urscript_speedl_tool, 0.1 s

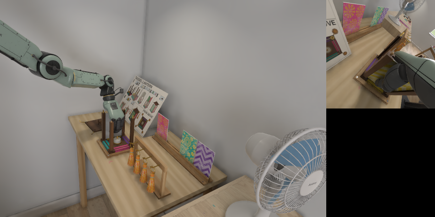R -202 585 1036, -7 99 10, 62 12 -78, 2, tips 20 43 149, 27 65 150, 5 64 150, -16 61 146. Base. Camera 660, 4 39 92, 99 -10 0

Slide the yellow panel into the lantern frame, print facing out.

speedl(in_tool([0.000, 0.000, 0.000, 0.00, 0.00, 0.00]), a=5)
rq_move(245)
set_thumb([0.000, 0.000, 0.000])
set_index([0.000, 0.012, -0.001])
set_middle([0.000, 0.019, 0.000])
set_ring([0.000, 0.019, 0.000])
set_base([0.000, 0.000, 0.00])
